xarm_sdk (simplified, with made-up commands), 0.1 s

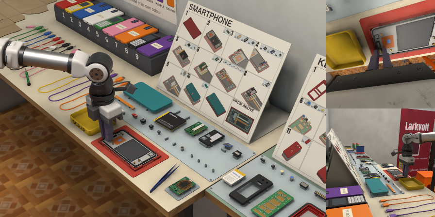R 679 -17 22, 0 1 -100, -27 -96 -1, 12. Camera -232 -897 949, 67 49 -56, 57 -82 -5
arm.set_servo_cartesian([678.7, -16.8, 22.3, -179.6, 0.3, -15.5])
arm.set_gripper_position(90)

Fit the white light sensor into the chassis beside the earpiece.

arm.set_servo_cartesian([678.8, -16.7, 28.8, -179.6, 0.3, -15.5])
